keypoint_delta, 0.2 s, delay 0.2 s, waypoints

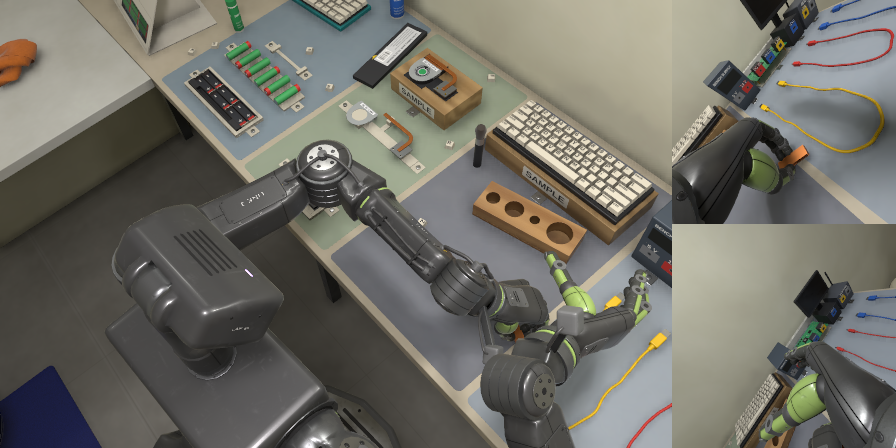R 250 782 398, 14 24 96, 95 24 -20, 96, tips 15 -12 123, 21 106 124, 4 106 125, -13 107 122, -28 104 102. L 184 1041 418, 0 100 -1, -98 0 -19, 12, tips 16 -35 123, 23 -62 125, 7 -61 125, -10 -43 56, -22 -42 51. Base. Camera 1067, -10 84 53, 99 12 0

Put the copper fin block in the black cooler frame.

R500500500499500501500499501 L499488499513500503489499498t500493498i500504499m500504498r500500500l500500500 B500501500
